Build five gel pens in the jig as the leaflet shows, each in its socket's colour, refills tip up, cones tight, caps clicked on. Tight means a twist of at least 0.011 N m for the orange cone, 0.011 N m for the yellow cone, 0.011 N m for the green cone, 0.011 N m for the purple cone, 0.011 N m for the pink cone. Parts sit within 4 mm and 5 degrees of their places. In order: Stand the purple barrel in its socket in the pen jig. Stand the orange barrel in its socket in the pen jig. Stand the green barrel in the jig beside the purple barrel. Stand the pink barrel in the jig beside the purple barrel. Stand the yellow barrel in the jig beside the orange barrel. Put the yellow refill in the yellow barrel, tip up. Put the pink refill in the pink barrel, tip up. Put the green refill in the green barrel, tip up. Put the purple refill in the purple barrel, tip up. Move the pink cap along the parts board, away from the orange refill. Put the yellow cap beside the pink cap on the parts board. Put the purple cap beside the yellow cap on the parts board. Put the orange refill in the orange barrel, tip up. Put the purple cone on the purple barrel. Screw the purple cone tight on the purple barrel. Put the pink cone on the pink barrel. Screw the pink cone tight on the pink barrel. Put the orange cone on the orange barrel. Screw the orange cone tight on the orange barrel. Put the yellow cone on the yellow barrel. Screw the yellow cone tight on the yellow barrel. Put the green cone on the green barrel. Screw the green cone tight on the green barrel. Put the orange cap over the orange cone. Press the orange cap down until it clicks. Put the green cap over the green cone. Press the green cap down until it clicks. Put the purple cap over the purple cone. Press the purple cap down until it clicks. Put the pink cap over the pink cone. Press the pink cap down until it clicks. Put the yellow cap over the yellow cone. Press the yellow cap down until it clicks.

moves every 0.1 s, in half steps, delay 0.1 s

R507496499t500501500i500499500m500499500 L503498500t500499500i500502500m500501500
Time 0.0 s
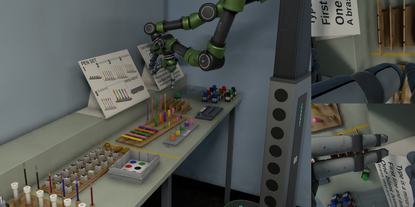C517 R510615770501600500422501563126t500425646i512574647m488574647e577533761 L513629760471587539570547447126t500575645i512424646m488426647e570585681

Rt500509500i500491500m500491500 L505498493501500501500t500491500i500511501m500509500
Rt500512500i500488500m500488500 L509498481504500504500t500488500i500513500m500512500
Rt500511500i500489500m500489500e503504500 L516498461507500510500t500489500i500512500m500511500
Rt500510499i500490499m500490499 L522498442509500513500t500489500i500511500m500511500
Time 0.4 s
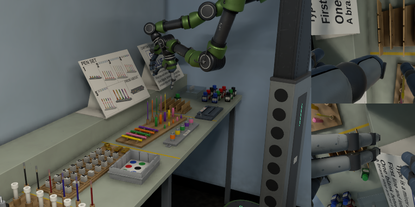C517 R510615771501600500422501563112t500435646i512564647m488564647e576531761 L513629758470587540570548447113t500566646i512436647m488436647e571586680

Rt500511500i500489500m500489500 L517490424513496518500t500489500i500512500m500511500
Rt500511500i500489500m500489500 L502482411513490520500t500489500i500512500m500511500
Rt500512500i500488500m500488500 L472464404516480526500t500489500i500512500m500511500
Rt500511500i500489500m500489500 L439446401518468532500t500489500i500512500m500511500
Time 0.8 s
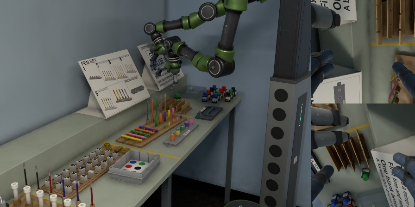C517 R510615770501600500422501563088t500447646i512552647m488552647e576532761 L515627746460580545566559453088t500553646i512449647m488448647e580590667

R506498500506510500500t500511500i500489500m500489500 L411428403522460536500t500489500i500512500m500511500
R503498503513528496500t500511500i500488500m500488500 L401418407525456542500t500489500i500512500m500511500
R500494503521552494500t500512500i500488500m500488500 L399408411528456545500t500489500i500512500m500512500
R496486504529574490500t500512500i500488500m500488500 L402400414528458548500t500488500i500512500m500512500
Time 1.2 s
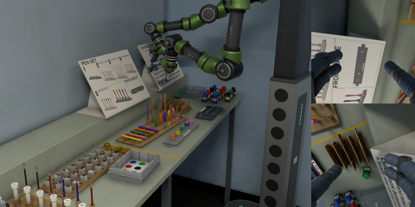C517 R510615771502600504428499570062t500460646i512539647m488539647e577535761 L499615730435563543560577476062t500541646i512462647m488460647e588591658

R497472503530588489500t500512500i500488500m500488500 L407392414528460551500t500488500i500512500m500512500
R496458501527596488500t500512500i500488500m500488500 L413388414529460552500t500487500i500512500m500513500
R491436505519598491500t500513500i500487500m500487500 L422382414529462555500t500487500i500512500m500513500
R484412512510598493500t500504499i500497499m500497499 L430378415529464555500t500494500i500504500m500505500
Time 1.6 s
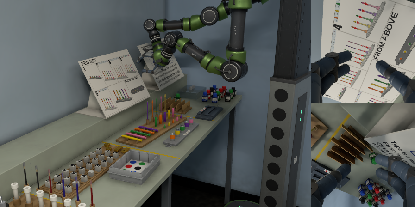C517 R508610771514598517470488595034t500474646i512525647m488525647e578538759 L483597715412535533538593502034t500526646i512476647m488474647e593592653

R476390530503584500500t500512496i500491497m500491497 L442372413527468556500t500491497i500507498m500507498
R470380547497564508500t500503499i500498499m500498499 L453368413527470556500t500496500i500504500m500505500
R468378562495540515500t500511497i500491498m500491498 L464366411527472559500t500493498i500505499m500506499
R468382575496522520500t500499502i500500502m500500502 L476364411526472561500t500488495i500509497m500510497
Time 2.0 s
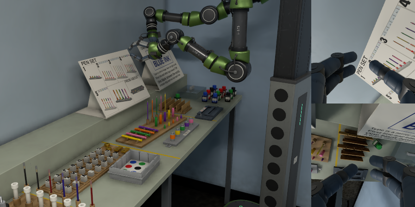C517 R504595775521597511512486598017t500483644i512518645m488518645e579537763 L473578702402505521510598520019t500518645i512482646m488481646e597591652

R472386582498506521500t500503500i500498500m500498500 L488362410526474561500t500498500i500502500m500502500
R478390585500498524500t500510497i500492498m500492498 L501360412524476562500t500494498i500505498m500505498
R482404579502492523500t500502500i500498500m500498500 L515358413523480563500t500507503i500496502m500496502
R489424565502492520500t500496502i500501501m500501501 L528360415521482565500
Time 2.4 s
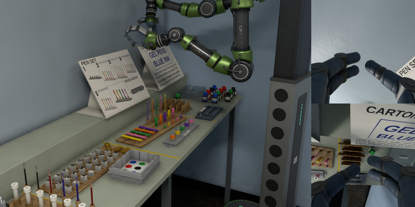C517 R498574790508599508522490597006t500490643i512513645m488513645e578529771 L469551684406466502468589534006t500511643i512488645m488488645e601591651

R495450542501492513500 L542362418520484566500
R500474521501496507500 L554364420518486567500
L570368425515488570500
L581374428513490570500
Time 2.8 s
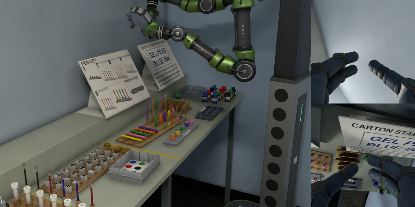C517 R496566797500600509519491598014t500484646i512515646m488515646e578524776 L476527670426434489436566539016t500517645i512484646m488484647e604591651

L596380436511492571500
L607386442510494573500
L621394451505498574500
R506498500 L632404458502500577500
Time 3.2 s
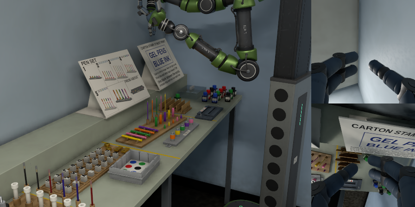C517 R496565797500600509519491598015t500483646i512515646m488515646e578524776 L493506659459411481413532538016t500517645i512484646m488484647e607590652

L636420465498502575500
L636434473495504572500
L620452483493506561500
L597468490494506549500
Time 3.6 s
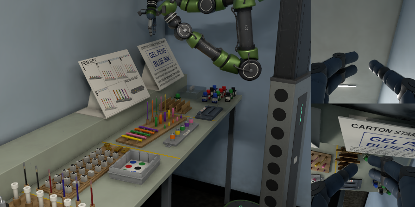C517 R496565797500600509519491598015t500483646i512515646m488515646e578524776 L516493654498402482408495540016t500517645i512484646m488484647e609590654

L565484494494504532500
L536492497
hold
L506498500
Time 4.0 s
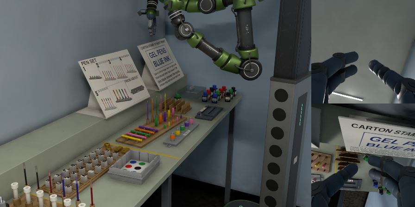C517 R496565797500600509519491598015t500483646i512515646m488515646e578524776 L526490653515402485412480542016t500517645i512484646m488484647e610590655

hold
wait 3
R507498499 L506498500
R509498498 L507496499
hold
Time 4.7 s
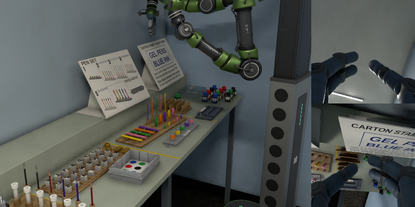C517 R496565797500600509519491598015t500483646i512515646m488515646e578524776 L527490653515402485412480542016t500517645i512484646m488484647e609590655

R507496499
hold
hold
hold
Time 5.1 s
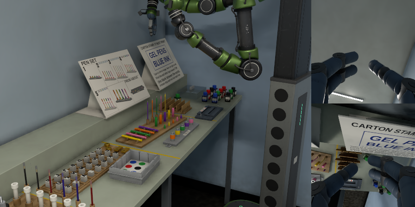C517 R496565797500600509519491598015t500483646i512515646m488515646e578525776 L527490653515402485412480542016t500517645i512484646m488484647e610590655

B499501500
B498505500
B495511501
L503500494501500501500 B492517502
B488523502
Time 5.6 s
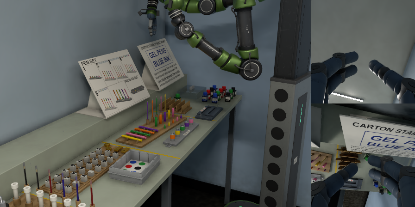C517 R496565796500600509519491598015t500483646i512515646m488515646e578525774 L527489652515402485412480542016t500517645i512484646m488484647e609590653

B486529502
B483535503
B481540504
B478545504
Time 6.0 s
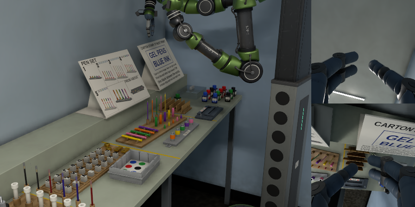C517 R493565782500600509518491598015t500483646i512515646m488515646e574525760 L524490638516403485411479541016t500517645i512484646m488484647e607590640

B476549504
B474553505
B473557505
B471560505
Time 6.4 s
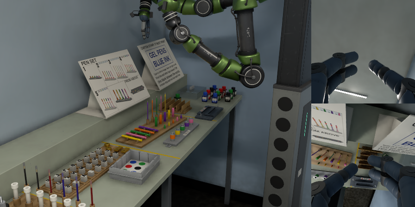C517 R486565758500600509517491598015t500483646i512515646m488515646e568525738 L520490615516402485411479540016t500517645i512484646m488484647e602590618

B469563505
B468565506
B468566506
B467567506
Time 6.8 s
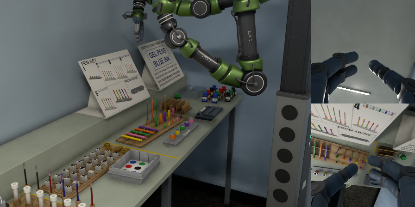C517 R479565727500600509515491598015t500483646i512515646m488515646e561525709 L514490585516402485410479539016t500517645i512484646m488484647e597590589

B467567506
B467567506
B468566506
B468565506
